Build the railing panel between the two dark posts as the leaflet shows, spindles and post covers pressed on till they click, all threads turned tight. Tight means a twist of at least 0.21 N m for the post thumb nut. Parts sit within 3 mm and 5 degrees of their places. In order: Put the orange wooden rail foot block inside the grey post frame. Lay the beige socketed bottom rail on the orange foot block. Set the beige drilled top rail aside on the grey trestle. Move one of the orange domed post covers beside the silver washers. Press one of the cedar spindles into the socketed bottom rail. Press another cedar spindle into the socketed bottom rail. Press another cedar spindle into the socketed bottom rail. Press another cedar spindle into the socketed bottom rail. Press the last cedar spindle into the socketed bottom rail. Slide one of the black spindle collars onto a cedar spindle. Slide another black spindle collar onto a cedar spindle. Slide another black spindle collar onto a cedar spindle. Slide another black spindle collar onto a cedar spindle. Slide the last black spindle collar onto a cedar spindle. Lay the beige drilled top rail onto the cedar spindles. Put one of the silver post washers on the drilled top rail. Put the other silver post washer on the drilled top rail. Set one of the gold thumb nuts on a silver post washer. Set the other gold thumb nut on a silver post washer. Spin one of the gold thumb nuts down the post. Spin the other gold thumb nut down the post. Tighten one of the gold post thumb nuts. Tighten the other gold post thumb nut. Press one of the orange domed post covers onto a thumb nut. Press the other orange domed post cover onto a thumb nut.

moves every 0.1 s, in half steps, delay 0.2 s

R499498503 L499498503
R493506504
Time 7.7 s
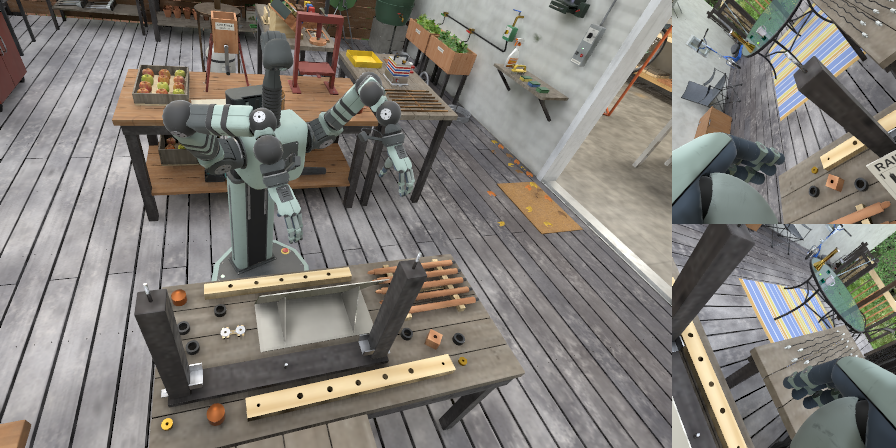C543 R495666421499600499558500418080t513490603i518589604m503590605r489590602e418625465 L566657465500600501442499582080t513510603i518411604m503411605r489410602e546620551

R481516507501502497500
R463532511503506492500
R445548516504510489500
R431562518505512487500
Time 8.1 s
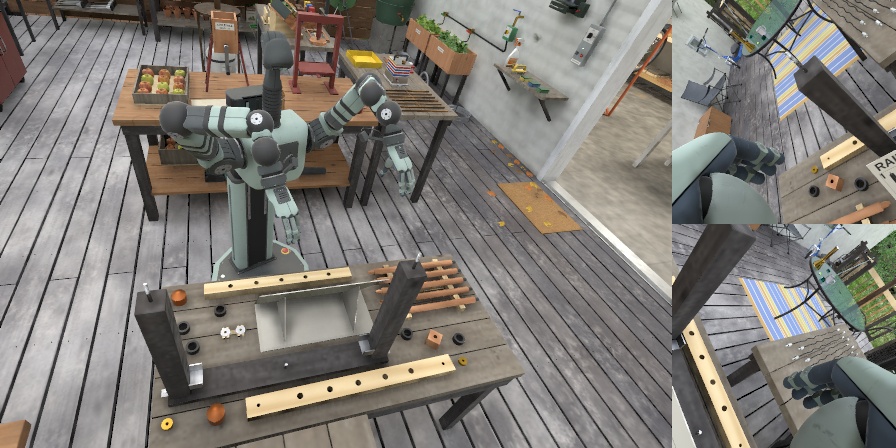C543 R492669421501600500557499418080t513490603i518589604m503590605r489590602e416625465 L566657465499600501442499582080t513510603i518411604m503411605r489410602e546620551

R423570520506512486500
R420574519508512485500 L499500503
R420576519508512485500
R419576522506512486500
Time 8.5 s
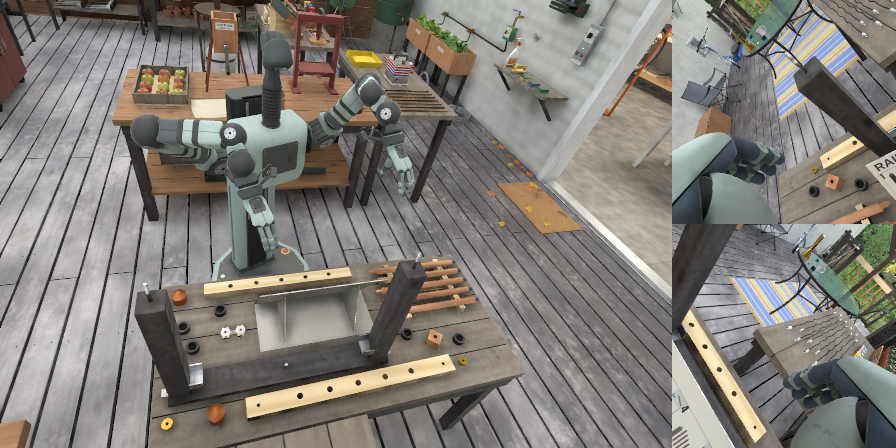C543 R478682425511599503550497413080t513490603i518589604m503590605r489590602e398635462 L565657465499600501442499582080t513510603i518411604m503411605r489410602e546620551

R420576523506512486500
R422574522506512486500e426636503
R426572521507512488500e437648508
R437560517506512490500
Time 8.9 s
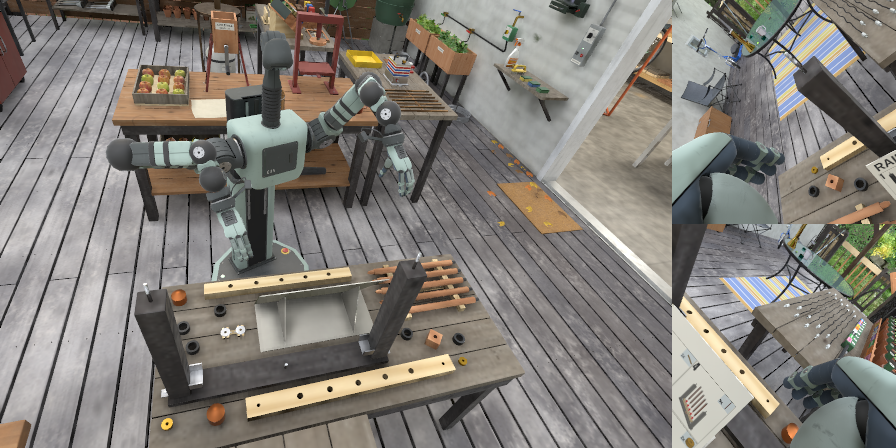C543 R463696428521598506542496410080t513490603i518589604m503590605r489590602e379655461 L566657465499600501442499582080t513510603i518411604m503411605r489410602e546620551

R455542513504508494500
R469526510502506495500e477552527 Le500500496
R473522509502506495500e478536528
R470526508503506496500e476536534
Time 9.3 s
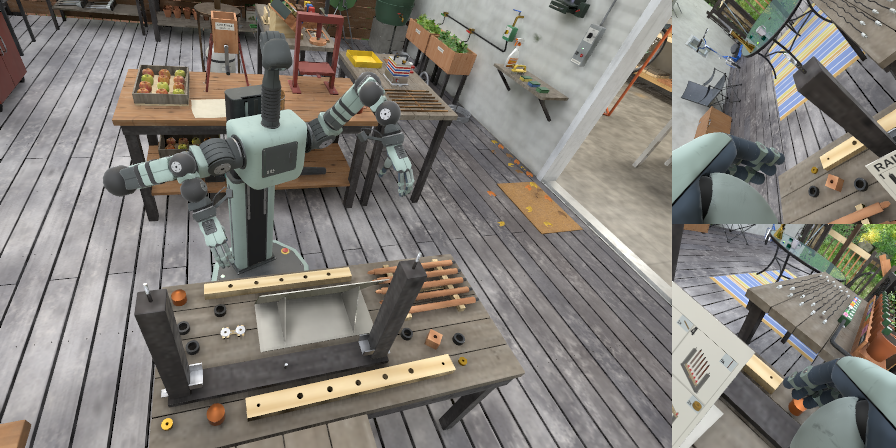C543 R450710431530595508535497406080t513490603i518589604m503590605r489590602e368681465 L565657465500600501442499582080t513510603i518411604m503411605r489410602e546620550

R461534510504506494500e471552550
R447548515504508489500e462564581
R433560517505510487500e459564611
R427566520505512488500e460548628
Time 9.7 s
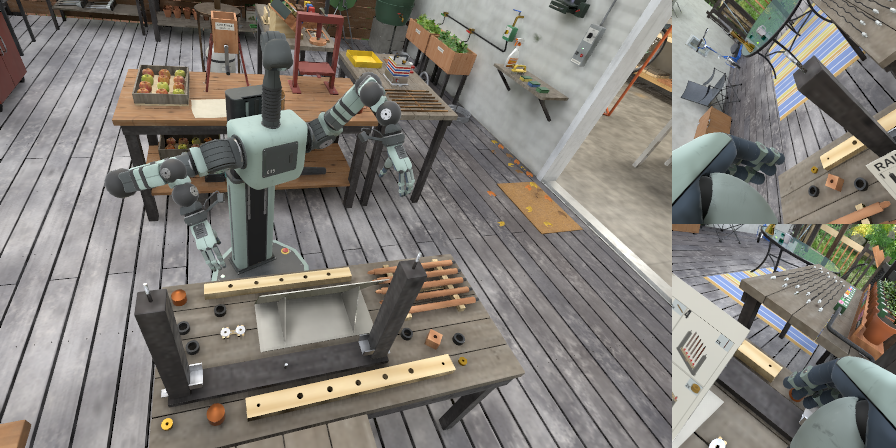C543 R443716432535593509531498405080t513490603i518589604m503590605r489590602e363690472 L566657465499600501442499582080t513510603i518411604m503411605r489410602e546621550

R427564520505512488500e475542626
R431562518504512489500e490544616
R446552513504510489500e503542588
R463538511503506492500
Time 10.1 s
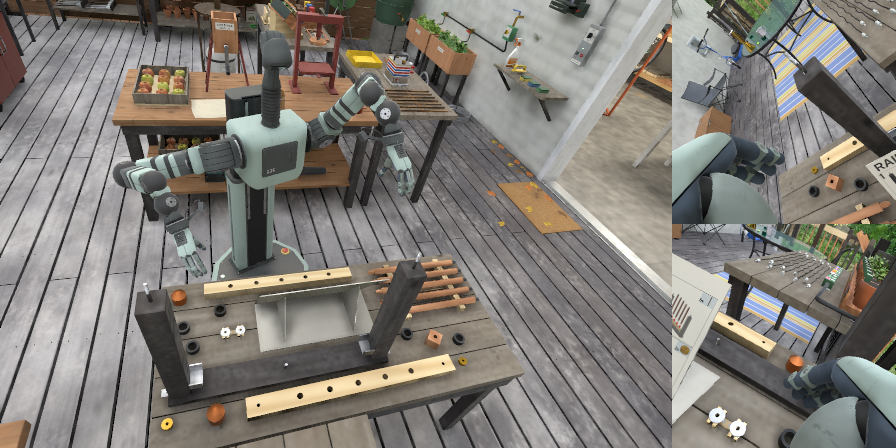C543 R428730436544589509523499403080t513490603i518589604m503590605r489590602e356702498 L565657465500600501442499582080t513510603i518411604m503411605r489410602e547620550

R481520507
hold
R499498503500502500500
hold
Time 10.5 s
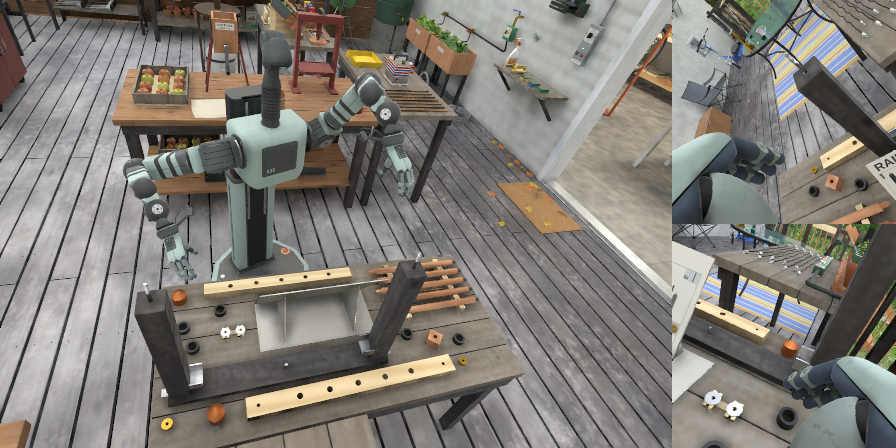C543 R421737437548587509519499402080t513490603i518589604m503590605r489590602e356708511 L565657465500600501442499582080t513510603i518411604m503411605r489410602e547620550

R501498502500500500500
B502500496
B508502485
B515503471
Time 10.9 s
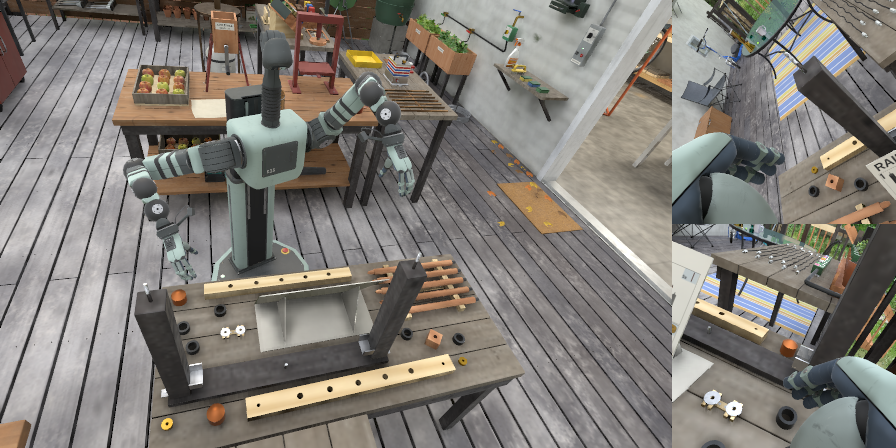C543 R421737437548587509519500402080t513490603i518589604m503590605r489590602e356708512 L565657465500600501442499582080t513510603i518411604m503411605r489410602e547620550

R503500501 B522504458
B528505447
B534506437
B538506429
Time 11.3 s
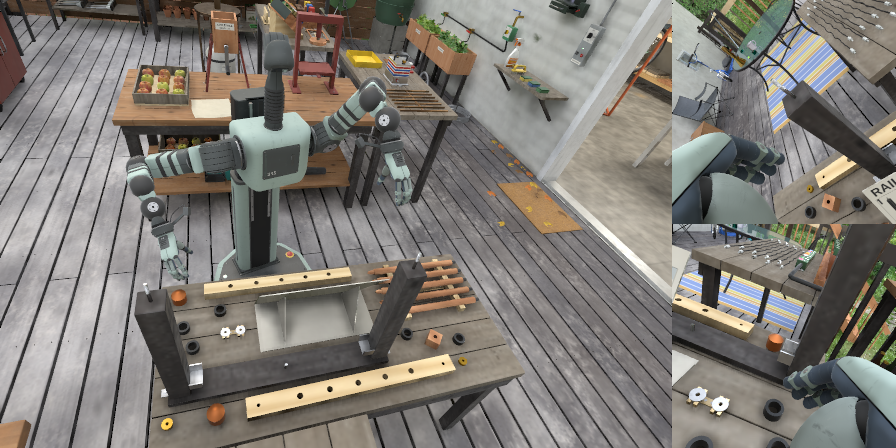C543 R415737437549587504510500400080t513490603i518589604m503590605r489590602e357708515 L561657451500600501450499587080t513510603i518411604m503411605r489410602e550620540

B540505424
B541505422
B541506422
R499498503 B539506426
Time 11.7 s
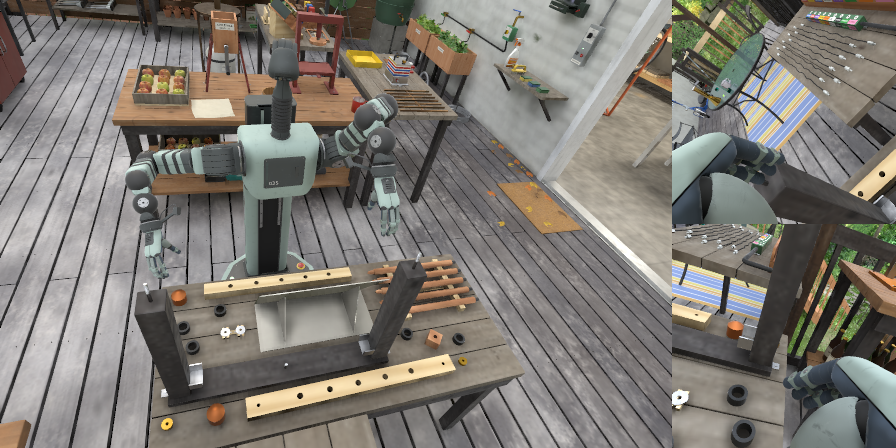C543 R402737436549587494489500401080t513490603i518589604m503590605r489590602e362708525 L548657420500600501469499595080t513510603i518411604m503411605r489410602e555620511

B536506432
B531505440
B526504449
B520503461
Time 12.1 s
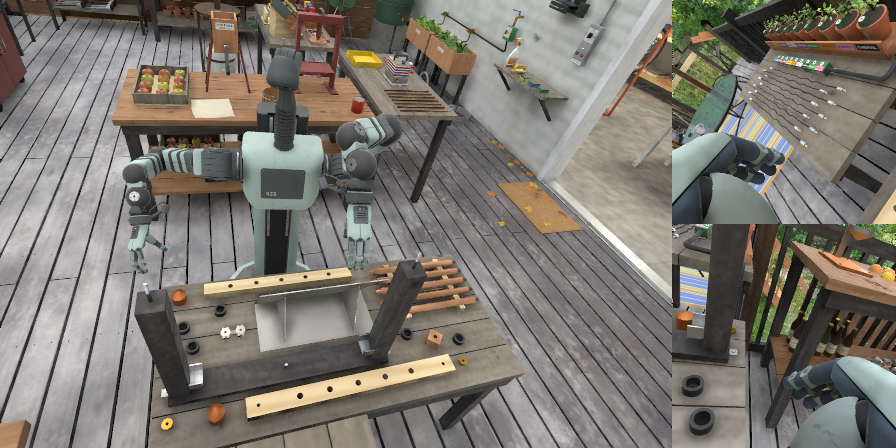C543 R389737439547587484468500405080t513490603i518589604m503590605r489590602e368708534 L528657392500600501490499599080t513510603i518411604m503411605r489410602e554620479

B513503475
B506501489
hold
hold
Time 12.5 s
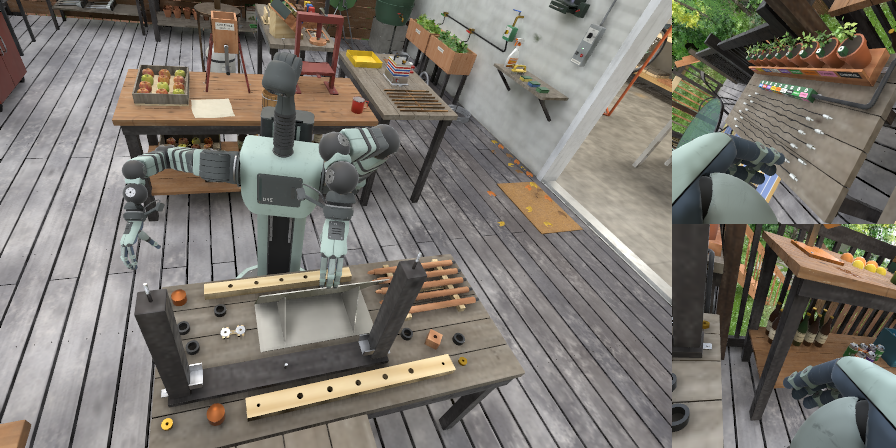C543 R382737441545587479459500409080t513490603i518589604m503590605r489590602e373708539 L516657380500600501500499600080t513510603i518411604m503411605r489410602e551620462

hold
hold
hold
hold
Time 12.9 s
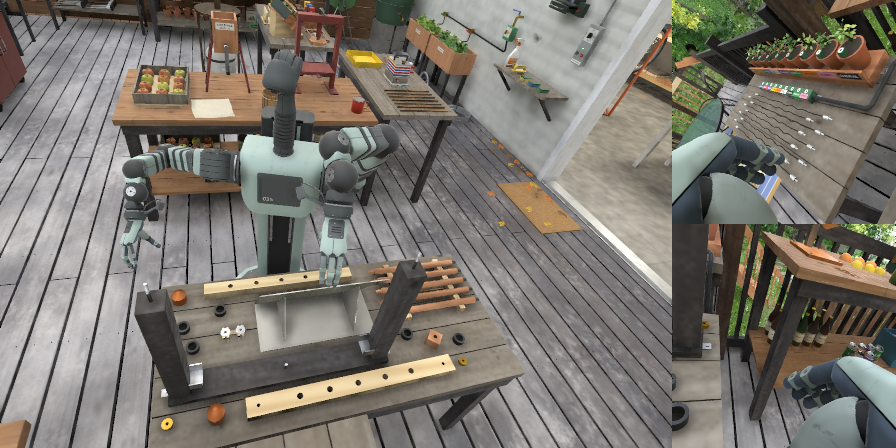C543 R382737441545587479459500409080t513490603i518589604m503590605r489590602e373708539 L516657381500600501500499600080t513510603i518411604m503411605r489410602e550620461

hold
hold
hold
Lr500506501
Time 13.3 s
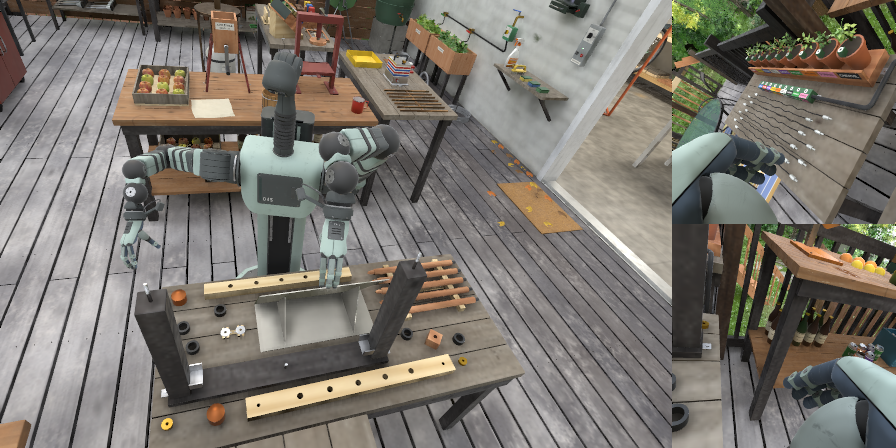C543 R382737441545587479459500409080t513490603i518589604m503590605r489590602e373708539 L516657380500600501500499600080t513510603i518411604m503411605r489410602e550620461

Li501500500m501500500r500528499
Li502500500r501552479
Lm502500500r502549457
Lr500529459
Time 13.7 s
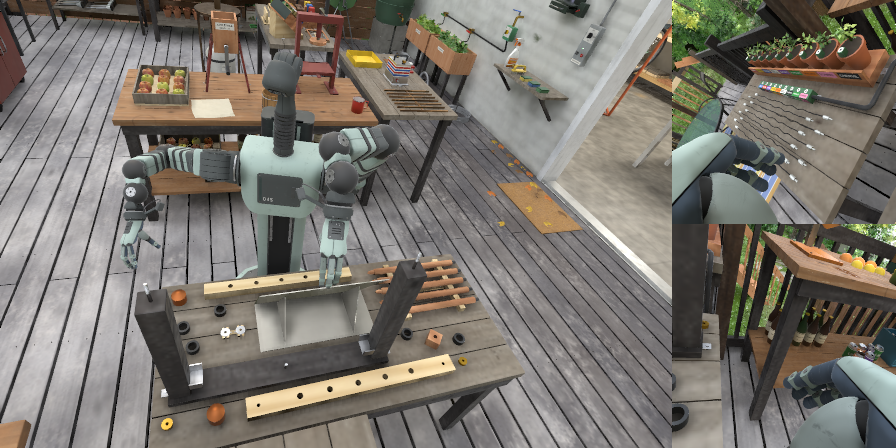C543 R382737441545587479459500409080t513490603i518589604m503590605r489590602e373708539 L516657380500600501500499600080t513510603i518411604m504411605r490427603e550620461

Lr500506475
Lr501501492
Lr501500495
L509500500500502500500t500497501i500506501m500503500r501500496
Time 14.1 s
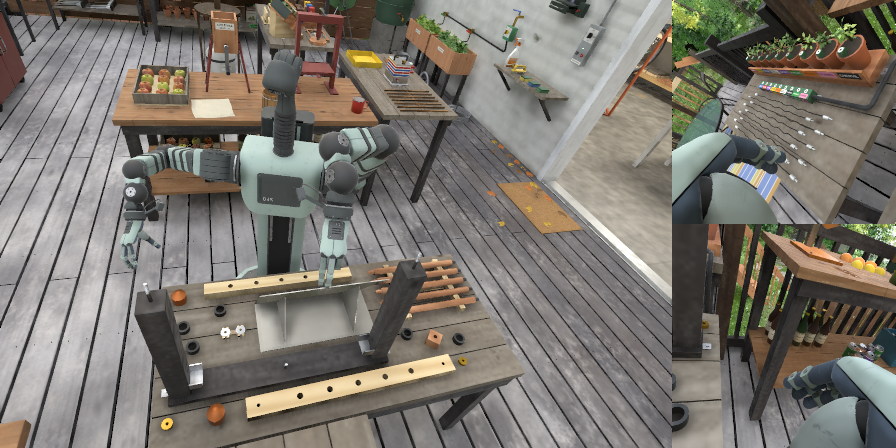C543 R382737441545587479459500409080t513490603i518589604m503590605r489590602e373708539 L516657380500600501500499600080t513511603i520411604m505411605r491467560e550620461

L525504497499506503500t500495501i500508501m500505500
L552510492499512507500m500505500
L582516487496520511500t500496501i500504500m500505500
L607520481495526513500t500495500m500505500
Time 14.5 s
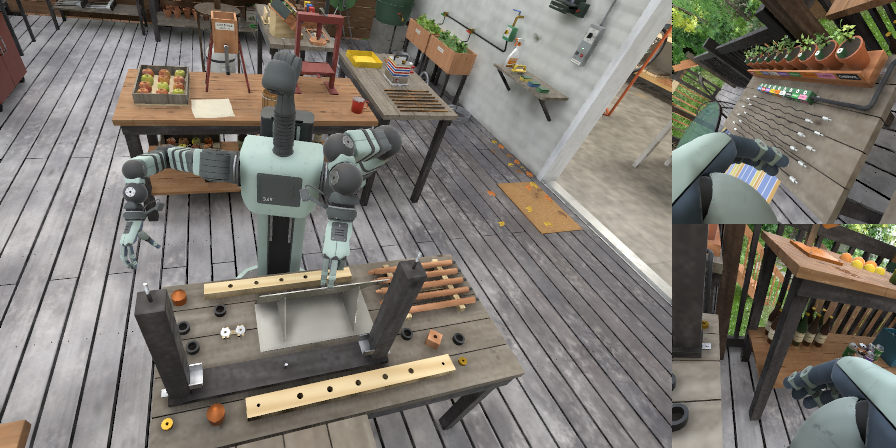C543 R382737441545587479459500409080t513490603i518589604m503590605r489590602e373708539 L518657380500600501502499600080t513508604i520416605m505413605r492467556e552621461

L618524482493530512500t500495501i500502500m500502500
L620528486490530512500t500482501i500508501m500507500r500499498
L618532491489528510500t500500499i501500500m500502500r500499500
L618536496491526509500t500493500i500504500m500505500
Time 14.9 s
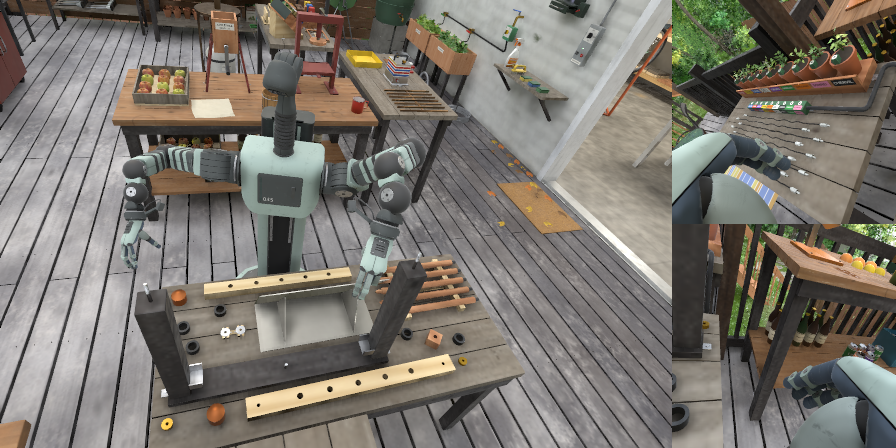C543 R383737441545587479459500409080t513490603i518589604m503590605r489590602e373708539 L541662376490599498522504597069t513501605i520421605m505419605r492467555e571628463

L616542501490524507500t500507499i500496499m500498500r500500501
L614550507489520505500
L609556514491518504500m500498500
L603560519495514503500
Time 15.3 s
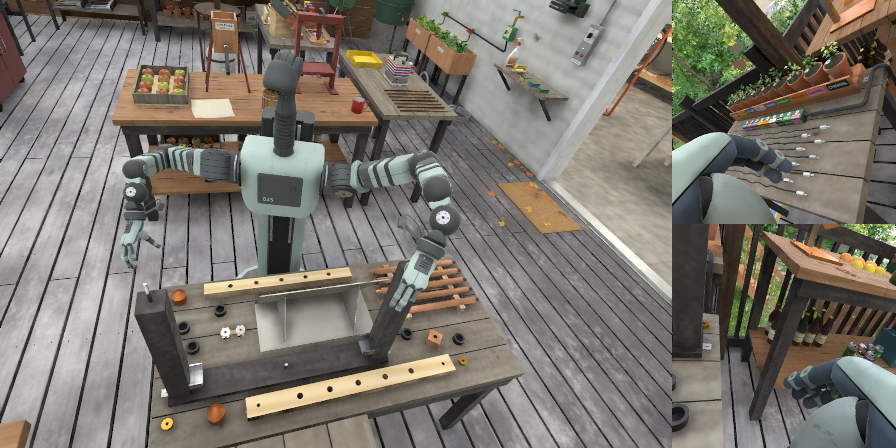C543 R383737441545587479459500409080t513490603i518589604m503590605r489590602e373708539 L565670374483598493539513591062t513497605i520423605m505422605r492466555e585638466

L598566523496512500500
L593572526497510499500e529546506
L589578528
L584584530500506500500
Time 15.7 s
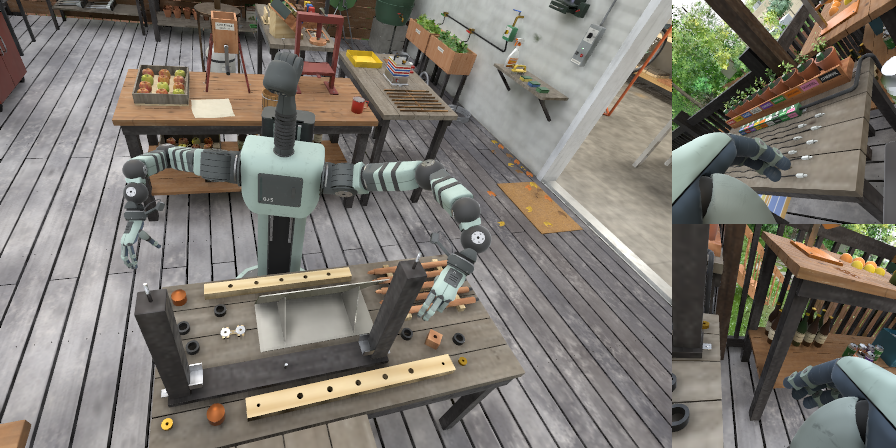C543 R383737441545587479459500409080t513490603i518589604m503590605r489590602e373708539 L586684378480598491548518586067t513501605i520421605m505420605r492466555e594647469

L577586534501506497500
L571590537503504496500
L565592537505502497500
L560596537505500497500
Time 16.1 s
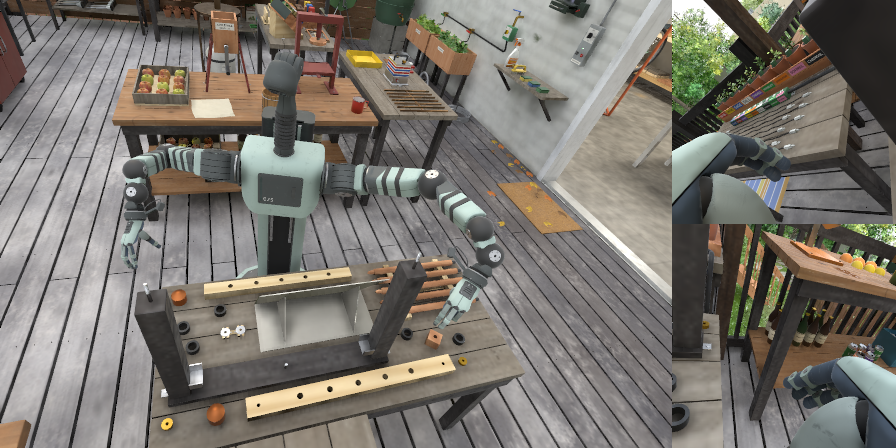C543 R383737441545587479459500409080t513490603i518589604m503590605r489590602e373708539 L603702384481598492552517584067t513501605i520421605m505420605r492466555e599656470

L556598537505500497500
L552600539505500497500
L550602543506500495500
L544602545505498493500
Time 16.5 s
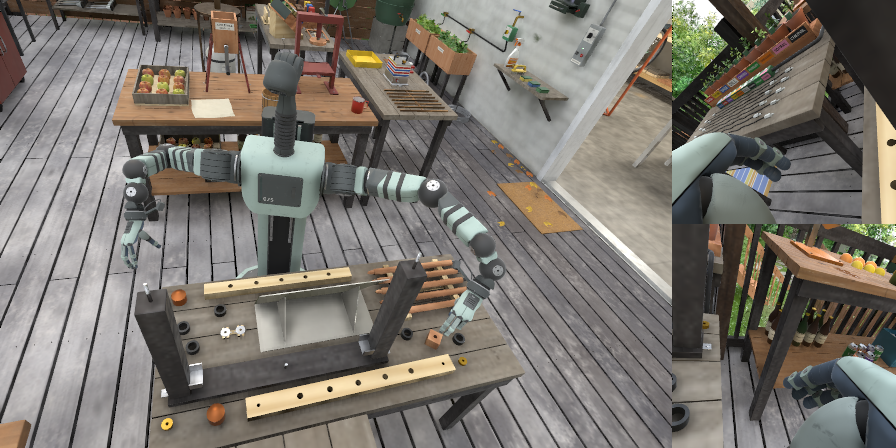C543 R383737441545587479459500409080t513490603i518589604m503590605r489590602e373708539 L616722391482598496553513584067t513501605i520421605m505420605r492466555e602664471

L541602547505496493500
L540602550505496491500
L536600551504494489500
L531598554503492488500
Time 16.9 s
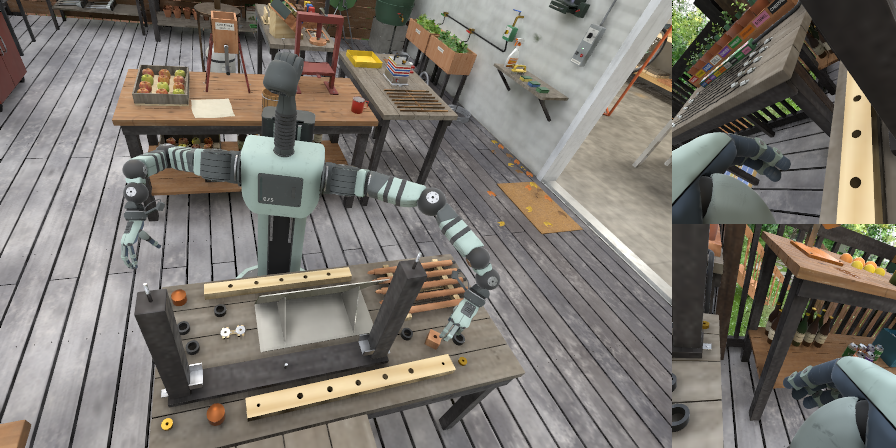C543 R383737441545587479459500409080t513490603i518589604m503590605r489590602e373708539 L626744401486599500552507585067t513501605i520421605m505420605r492466555e604674472

L527596556500492487500
L520592550498492487500
L514584538500494491500
L509568522499496494500
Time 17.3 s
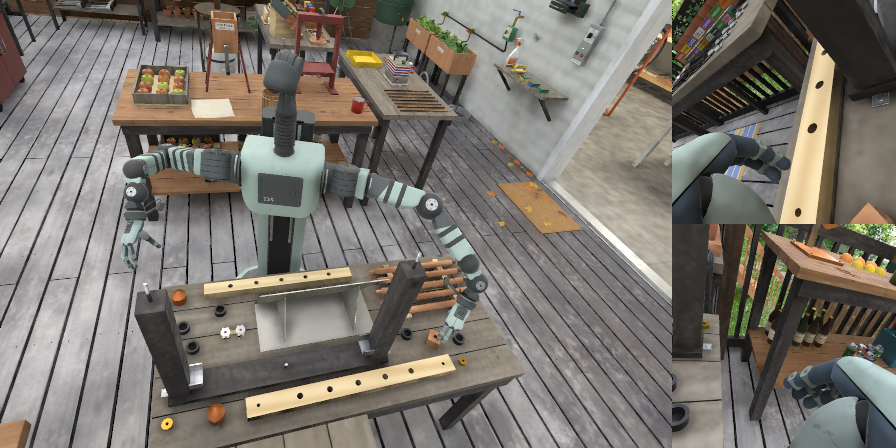C543 R383737441545587479459500409080t513490603i518589604m503590605r489590602e373708539 L633765412495600501548502588067t513501605i520421605m505420605r492466555e606682477

L503548510
L501528506
hold
hold
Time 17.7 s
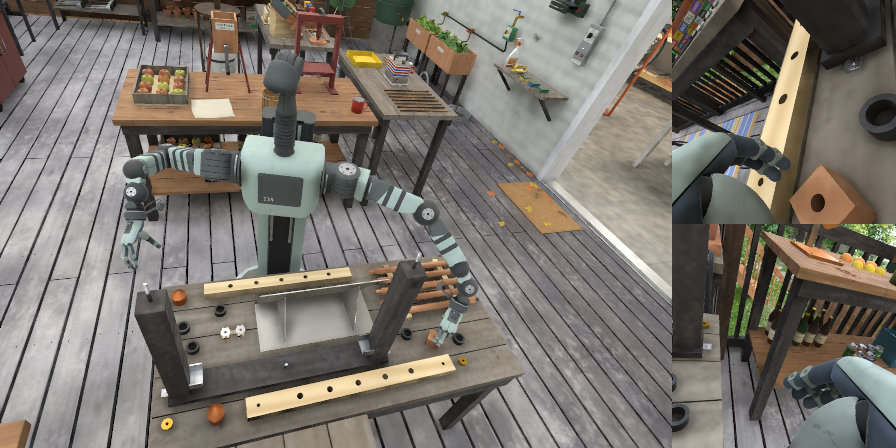C543 R383737441545587479459500409080t513490603i518589604m503590605r489590602e373708539 L634779416498600501546500589067t513501605i520421605m505420605r492466555e606690477

hold
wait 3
L497498504
L497496504
hold
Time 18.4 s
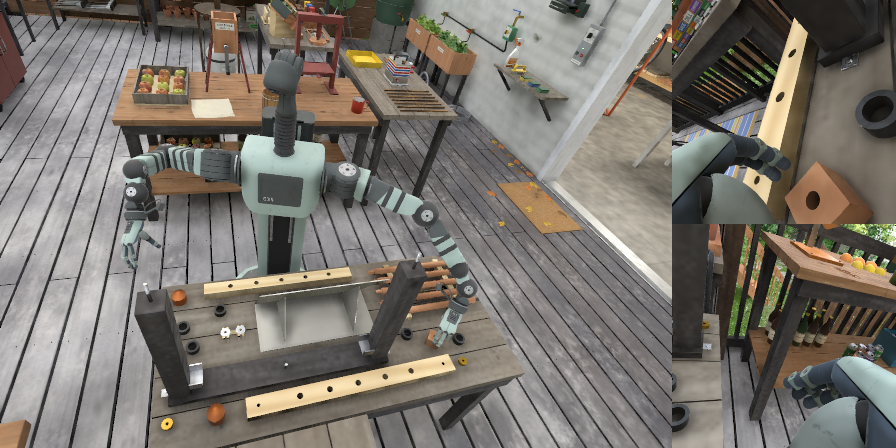C543 R383737441545587479459500409080t513490603i518589604m503590605r489590602e373708539 L634779416498600500546500589067t513501605i520421605m505420605r492466555e606691477

hold
hold
L497504499t500498500i500505500m500503500
L494512496501500497500t500494500i500508500m500507500
L493524495t500491500i500511500m500510500
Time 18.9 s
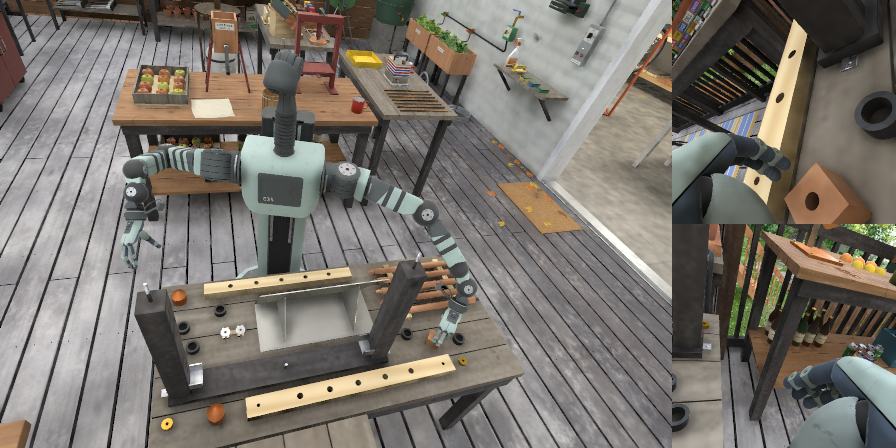C543 R383737441545587479459500409080t513490603i518589604m503590605r489590602e373708539 L634779416498600500546500589067t513501605i520421605m505420605r492466555e606691477

L493534495t500489500i500511500m500511500
L496534497t500489500i500506500m500507500
L498524501t500497500i500505500m500505500
L499512503t500501500i500501500m500501500
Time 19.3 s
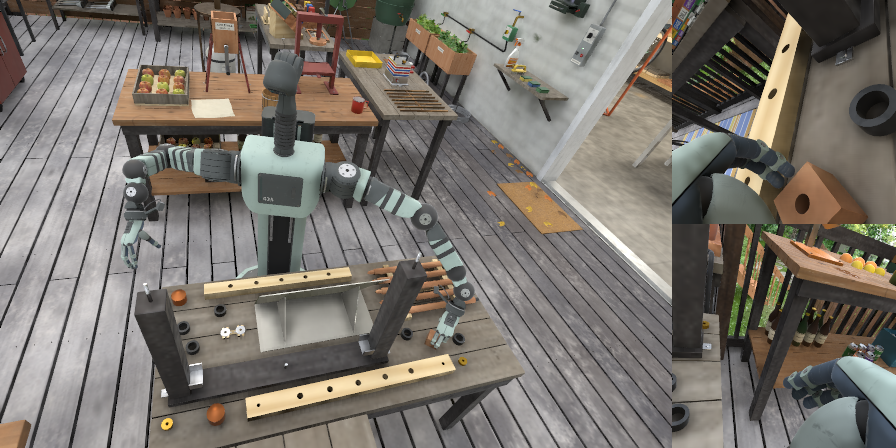C543 R383737441545587479459500409080t513490603i518589604m503590605r489590602e373708539 L633784415499600501546499589049t513493605i520432605m505430605r492466555e605695475

Lt501485498i499508499m500508498r500500499
Lt503468491i499515497m500514495r500500497
Lt504457485i498521495m499520493
Lt504460485
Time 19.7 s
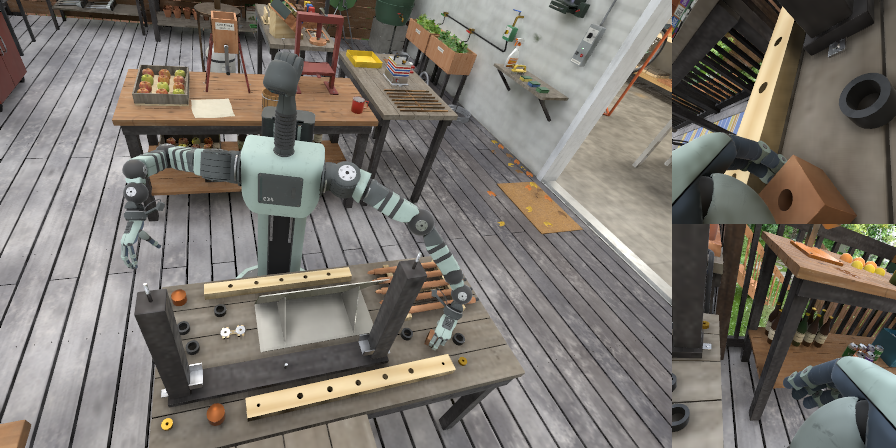C543 R383737441545587479459500409080t513490603i518589604m503590605r489590602e373708539 L633788415499600501546499589044t513491605i520434605m505433605r492466555e603699474

Lt503460485i498523494m499521493r500500498
Lt503465489i499520496m500518495r500500498
Lt501472492i499516497m500515496r500500498
L498496501t500480496i499512498m500511498r500500498
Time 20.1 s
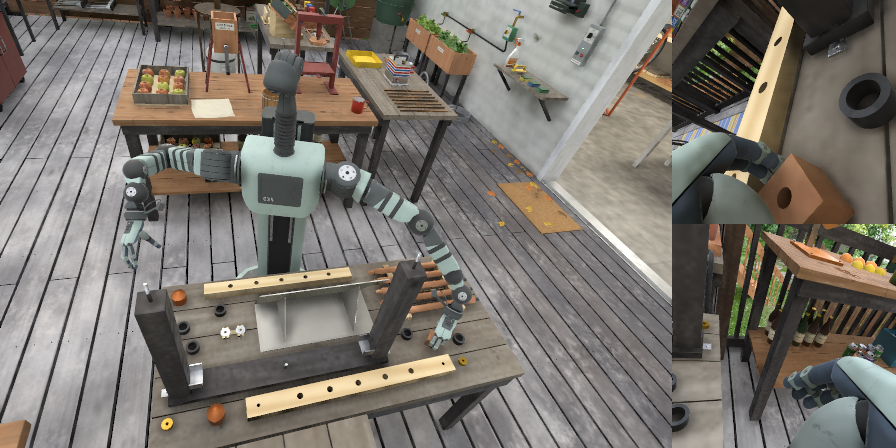C543 R383737441545587479459500409080t513490603i518589604m503590605r489590602e373708539 L633788415499600501546499589039t513487605i519435605m505435605r492466552e603699474

L498486501t500488498i499508499m500507499r500500498
L499472498t500491499i500506499m500505499r500500498
L497448495500502500500t500493499i500505499m500504499r500499498
L492428488501504502500t500491499m500505499
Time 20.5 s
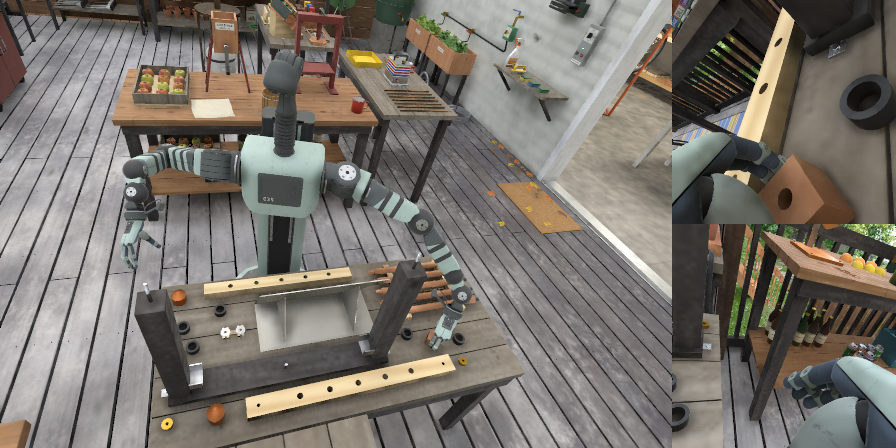C543 R383737441545587479459500409080t513490603i518589604m503590605r489590602e373708539 L633787415499600501546499589041t513488605i520435605m505435605r492466550e604697474

L485410478502504504500t501485498i499507499m500507498
L476400465503506505500t502475495i499512498m499512497e504444503
L469394455502508508500t503464489i498518496m499517494e496454493
L466390448503510510500t504463488i499519496m499517494
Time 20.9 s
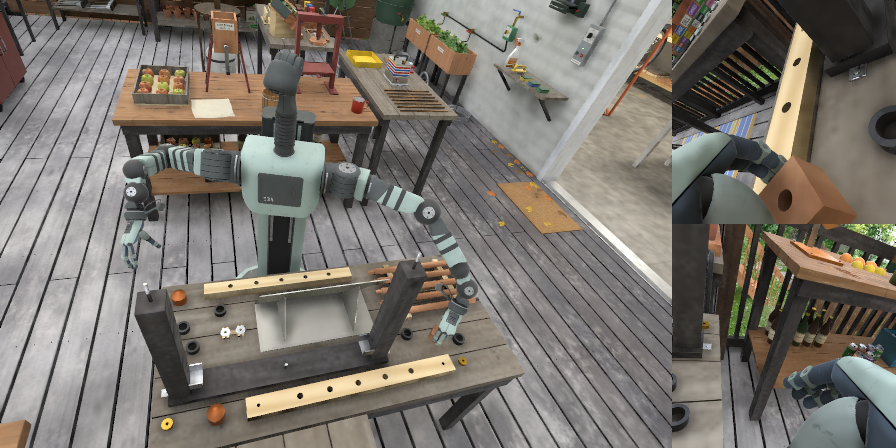C543 R383737441545587479459500409080t513490603i518589604m503590605r489590602e373708539 L632776413499600501547499588042t512490604i520436605m506435605r492465548e606686476

L463390447502510508500t503464489i499518496m500517495r499499499
L460390450501510506500t503468491i499517497m500516496
L456390455501508506500t502473494i498514498m499513497
L455390457502508504500t502480496i498511498m499510497
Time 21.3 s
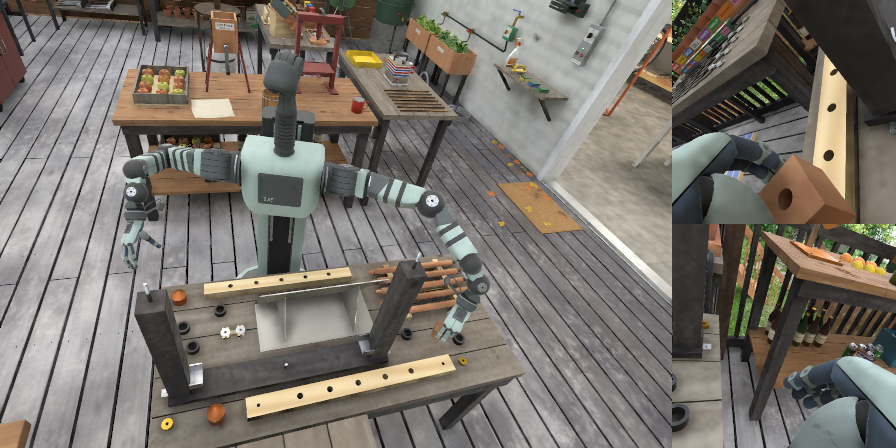C543 R383737441545587479459500409080t513490603i518589604m503590605r489590602e373708539 L625751402493600503553501585039t513488604i520436605m505436605r492464548e605676472

L452392461501508502500t502485498i499508499m499508498
L449392463499508503500t501489499i500507499m500506499
L443392465498508501500t501491499i500505499m500504499
L440394467497508499500t500492499i500504499m500503499r500500501
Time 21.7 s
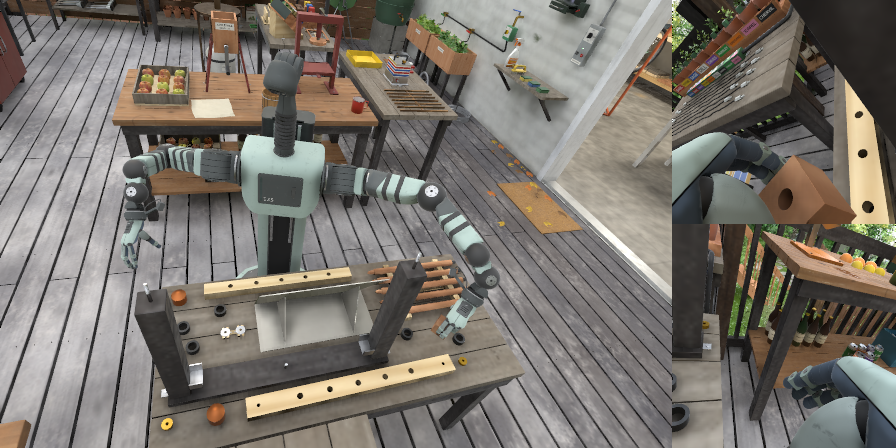C543 R383737441545587479459500409080t513490603i518589604m503590605r489590602e373708539 L616729393490599504558502581040t513489605i520436606m505435605r491464547e600665467

L436396469499508498500t501487499i499506499m500505499
L431398472499508498500t501480497i499510499m500509498
L427402473498508496500t502470493i499515497m499514496
L421408474496508497500t502467491i499517496m499516495
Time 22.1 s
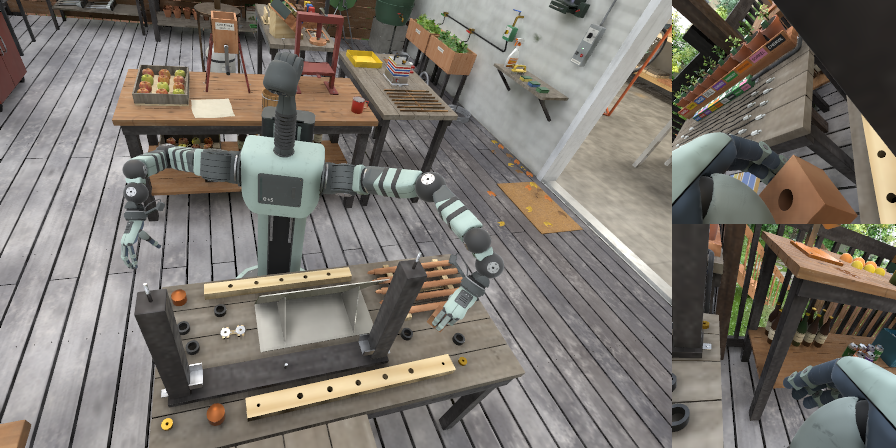C543 R383737441545587479459500409080t513490603i518589604m503590605r489590602e373708539 L603707386491600504563503578042t513490605i520436605m505435605r491464547e594653464

L412418474496508495500t502468491m499515495r500500499
L404430476497510495500t502471493i498515497m500513496e460466482
L395446476497512495500t502475495i498513498m500512497e461472479
L388464475497514495500t502480496i499510498m500509497e465482479
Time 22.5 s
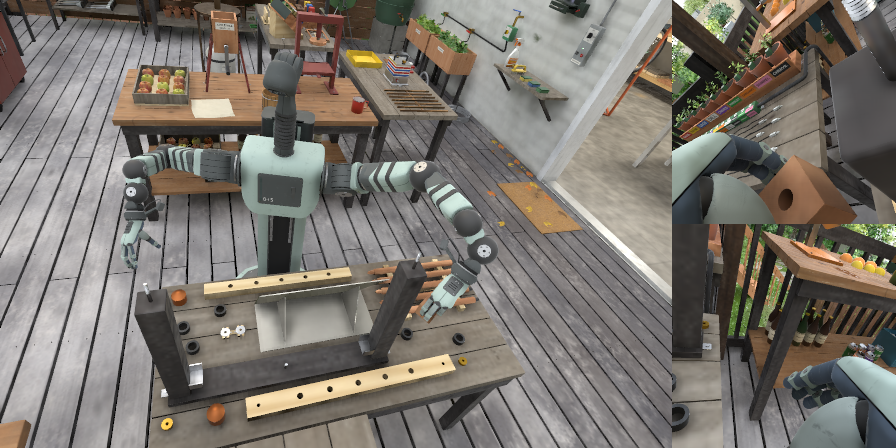C543 R383737441545587479459500409080t513490603i518589604m503590605r489590602e373708539 L587688380494600503567502574040t513489605i520436605m505436605r491464548e586643462

L384488476497514495500t501485498i499508499m500507499
L382510482497514495500t501489499i500506499m500505499
L387532486498516496500t501491499i500505499m500504499
L393548490498516496500
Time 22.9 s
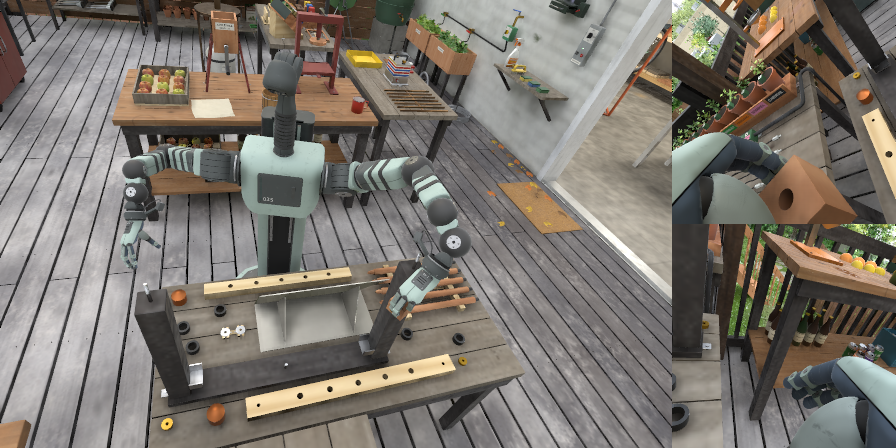C543 R383737441545587479459500409080t513490603i518589604m503590605r489590602e373708539 L564680374499600501574500568040t513489605i520436606m505436605r491464547e579638457

L400566495500516496500t501486498i499507499m500506498r500500501
L406576499500516496500t501478496i499511498m499510497
L412586503500516496500t502469493i498515497m499514496
L419592506500516496500t502468491i498516496m499515495
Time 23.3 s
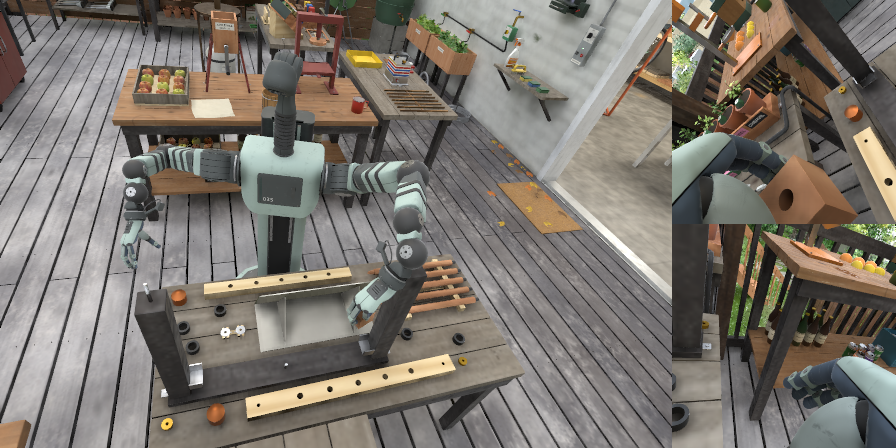C543 R382737441545587479459500409080t513490603i518589604m503590605r489590602e373708539 L541690372503600501581497559041t513490605i520436605m506435605r491464547e575640452

L427596511501516497500t502469492m500514496r500500499
L433600513501516497500t502471493i499515497e483544461
L438604515502516499500t502474494i499514497m500512497
L442608517502516499500t501478496i499512498m500510498
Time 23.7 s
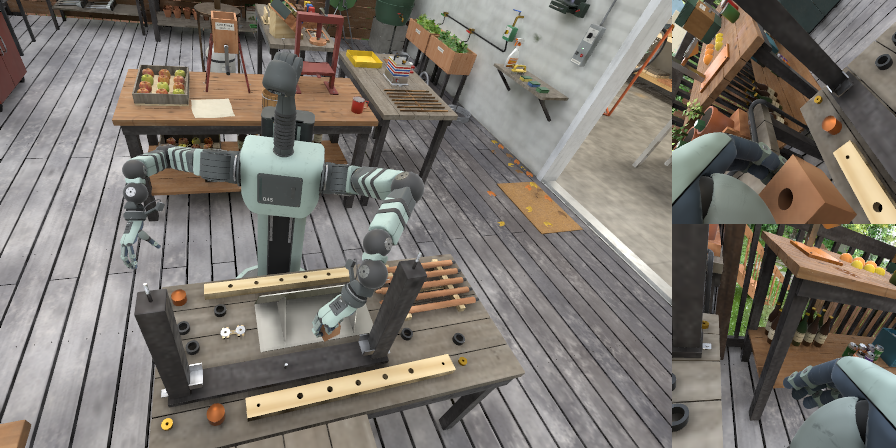C543 R382737441545587479459500409080t513490603i518589604m503590605r489590602e373708539 L525707372506600501586494550040t513489605i519436605m505436605r491464548e571645445

L449608518501516502500t501483497i499509498m500508498
L454610520499516503500t500487498i500507499m500506499
L461612521500516504500t500490499i500506499m499505499
L467614523501514506500t500488499
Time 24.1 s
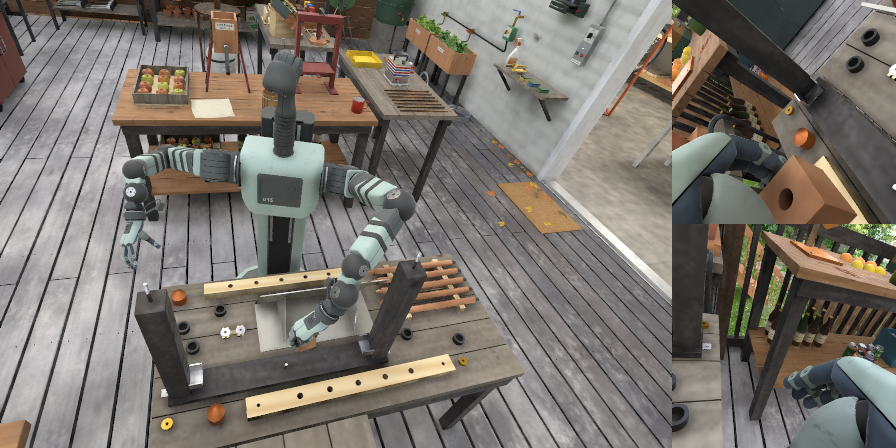C543 R382737441545587479459500409080t513490603i518589604m503590605r489590602e373708539 L512729375507600502592493539040t513489605i520436605m506436605r491464547e567656437

L477610520499512507500t501483498i499509499m499508498e491576478
L484604517499510507500t502474495i499513498m500511497
L492592511498506505500t502471493i498515497m500513496
L495580509497504504500
